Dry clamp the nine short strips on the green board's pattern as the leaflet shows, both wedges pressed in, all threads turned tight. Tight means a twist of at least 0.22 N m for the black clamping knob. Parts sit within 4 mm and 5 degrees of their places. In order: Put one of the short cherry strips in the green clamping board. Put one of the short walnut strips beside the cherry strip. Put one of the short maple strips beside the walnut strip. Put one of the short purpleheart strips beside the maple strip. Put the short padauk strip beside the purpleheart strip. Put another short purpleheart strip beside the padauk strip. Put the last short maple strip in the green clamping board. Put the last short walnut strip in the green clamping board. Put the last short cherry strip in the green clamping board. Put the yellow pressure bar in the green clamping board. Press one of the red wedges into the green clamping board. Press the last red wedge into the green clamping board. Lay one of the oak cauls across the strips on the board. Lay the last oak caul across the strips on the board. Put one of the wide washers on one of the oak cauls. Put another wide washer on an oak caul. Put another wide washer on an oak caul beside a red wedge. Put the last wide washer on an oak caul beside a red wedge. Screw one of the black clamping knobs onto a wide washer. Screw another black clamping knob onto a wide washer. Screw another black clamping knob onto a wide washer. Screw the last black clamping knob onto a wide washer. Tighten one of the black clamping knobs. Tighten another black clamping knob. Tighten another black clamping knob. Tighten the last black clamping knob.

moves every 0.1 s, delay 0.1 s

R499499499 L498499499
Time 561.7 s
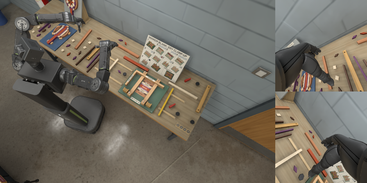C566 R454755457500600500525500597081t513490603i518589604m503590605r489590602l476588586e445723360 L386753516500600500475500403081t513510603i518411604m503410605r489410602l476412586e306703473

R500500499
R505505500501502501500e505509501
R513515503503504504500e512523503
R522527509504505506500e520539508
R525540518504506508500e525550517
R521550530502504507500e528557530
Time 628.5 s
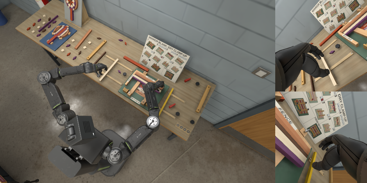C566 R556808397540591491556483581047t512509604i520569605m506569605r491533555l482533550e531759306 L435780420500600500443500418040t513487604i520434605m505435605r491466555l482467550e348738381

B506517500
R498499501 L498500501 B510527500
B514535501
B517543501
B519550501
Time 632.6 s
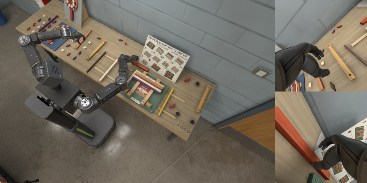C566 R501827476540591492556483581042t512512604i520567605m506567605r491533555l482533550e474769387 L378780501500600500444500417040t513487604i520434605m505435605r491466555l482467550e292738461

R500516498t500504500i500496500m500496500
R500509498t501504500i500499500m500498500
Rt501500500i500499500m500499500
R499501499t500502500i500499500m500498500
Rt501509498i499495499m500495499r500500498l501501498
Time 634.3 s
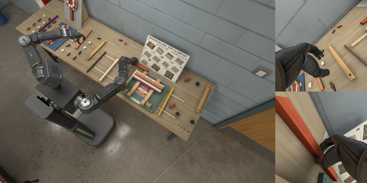C566 R501832476540591492556483581023t513522604i519558605m505558604r492534549l482535544e473771388 L378780501500600500444500417040t513487604i520434605m505435605r491466555l482467550e292738461

R500448498
R501444495e512471492
R503446486t500518495r500501499e516471485
R506453473e522473473
R509467456500500500500e528480460
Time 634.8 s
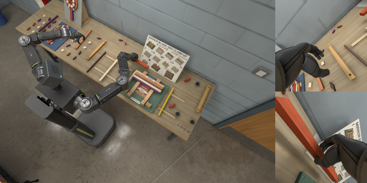C566 R501811472540591493556482581023t512522604i519558605m505558604r492535548l482535543e480760382 L378780501500600500444500417040t513487604i520434605m505435605r491466555l482467550e292738461

R512482442501500500500e531489447
R514492434e530493439
R515498431e525496436
R514499431500501499500e520497435
R514499431e514499436
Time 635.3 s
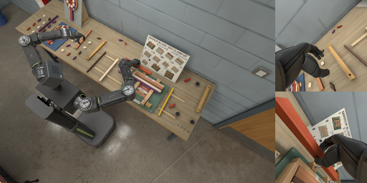C566 R506806449541591494555480581023t512522604i519558605m505558604r492535547l482536543e490756362 L379780501500600500444500417040t513487604i520434605m505435605r491466555l482467550e292738461

R513500431500501499500e510499433
R514500431501500500500e504500432
R514500431501500500500e499500431
R514500431
R513500431500501499500
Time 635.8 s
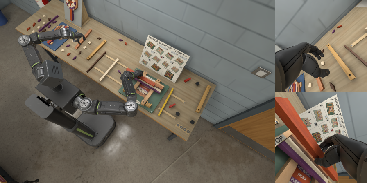C566 R513806417542591496555478581023t512522604i519558605m505558604r492535547l482536543e493756326 L379780501500600500444500417040t513487604i520434605m505435605r491466555l482467550e292738461

R512500435
R508500454
R504500476500500500500
R501500492m501492498r500501499
hold
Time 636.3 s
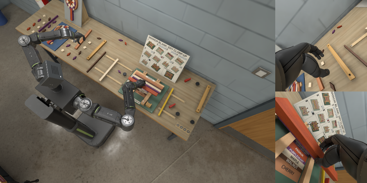C566 R516806400543590496555477580023t512522604i519558605m505558605r492535547l482536543e488756308 L379780501500600500444500417040t513487604i520434605m505435605r491466555l482467550e292738461

hold
R501514499498501502500
R503529499496501504500
R504538499496501504500
R502537499
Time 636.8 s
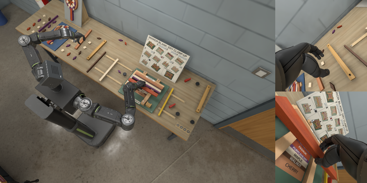C566 R517813400540591493557481580023t512522604i519558605m506559605r492536547l482536543e489757309 L379780501500600500444500417040t513487604i520434605m505435605r491466555l482467550e292738461

R499530500
R497522500
R496513501
R496506501t501514496i500494499m499494498
Rt500505499i500498500m500498500
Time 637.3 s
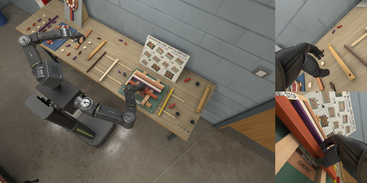C566 R517824400539592492557483580023t512522604i519558605m506559605r492536547l482536543e490760314 L379780501500600500444500417040t513487604i520434605m505435605r491466555l482467550e292738461

R498500500t500499500i500501500m500501500
Rt500499500
Rt500498500i500502500m500502500
Rt500498500i500502500m500502500
Rt500497500i500503500m500503500
Rt500496500i500502500m500501500r500500501l500500501
Rt501497500m500501500r500498505l500498504
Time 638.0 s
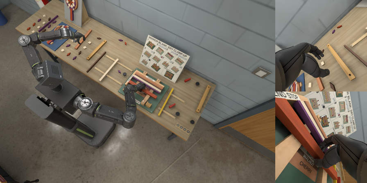C566 R516824400539592492557483580032t512518604i520562605m506563605r492536547l482536543e490760314 L379780501500600500444500417040t513487604i520434605m505435605r491466555l482467550e292738461

Rr500499504l500499503
R500499499501500500500t501497500i500503500m499502500r500498503l501498504
R500498498507498501500t500497500m499503500r500499504l501499503
R500497497513496502500i500503500
R500496496518495503500m500501500r500501503
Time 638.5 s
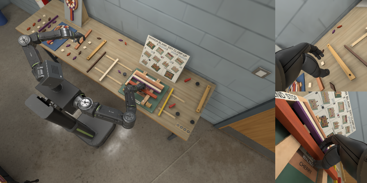C566 R517824400538592499556478580039t512514604i520565605m505566605r492533554l482533549e489760311 L379780501500600500444500417040t513487604i520434605m505435605r491466555l482467550e292738461

R501496495520494503500t500497500i500503500m500502500r500500501l500500501
R501496495521494503500t500497500i500503500m500503500r500500501l500500501
R501496496521494504500
R500496496521494504500
R500497498520494504500
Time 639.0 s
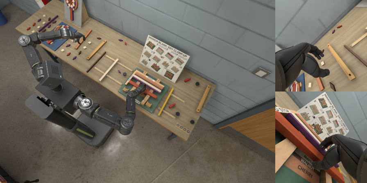C566 R517822400532590530551457574045t512511604i520568605m505569605r492534555l482533550e485759302 L379780501500600500444500417040t513487604i520434605m505435605r491466555l482467550e292738461

R504498504514495502500
R508499512
R512499518503499501500
R513499520
R511499517
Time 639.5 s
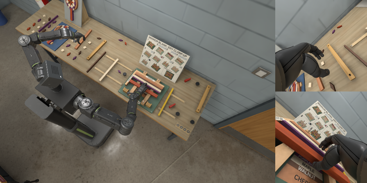C566 R520822404529586542549449571046t512510604i520568605m505569605r492534555l482533550e486760303 L379780501500600500444500417040t513487604i520434605m505435605r491466555l482467550e292738461

R508499512
hold
hold
Rt501501501
hold
hold
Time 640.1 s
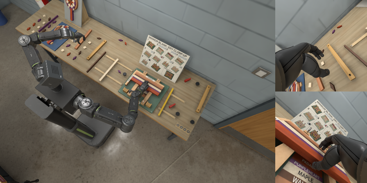C566 R523822408529586543549449571046t513510605i520568605m505569605r492534555l482533550e488761307 L379780501500600500444500417040t513487604i520434605m505435605r491466555l482467550e292738461

hold
hold
R499500500
R499500501t500501499
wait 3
R496499495t500502500
R493497491
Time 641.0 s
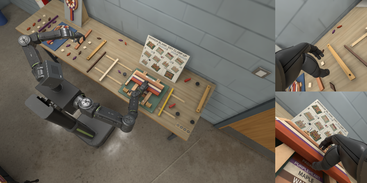C566 R523822409529586543549449571047t513509604i520568605m505569605r492534555l482533550e488761307 L379780501500600500444500417040t513487604i520434605m505435605r491466555l482467550e292738461

R492487489
R493475490t500500501
R496461493t500499500
R499453497499499500500t500503500i500497500m500497500
R506452501497496501500t500505500i500495500m500495500
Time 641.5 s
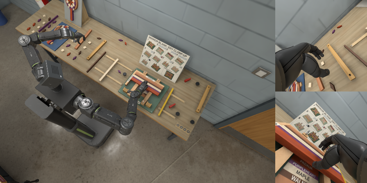C566 R521815405529586543549449570046t513510605i520568605m505569605r492534555l482533550e486759302 L379780501500600500444500417040t513487604i520434605m505435605r491466555l482467550e292738461

R513457504494492502500i500495500m500495500
R521468507491488503500t500501500i500499500m500498500
R526478510489484504500t500506499i500498500m500497499
R528484512489482504500t500502500m500498500
R529486512489481504500t500504499i500498500m500497499e514494533 Le500500500
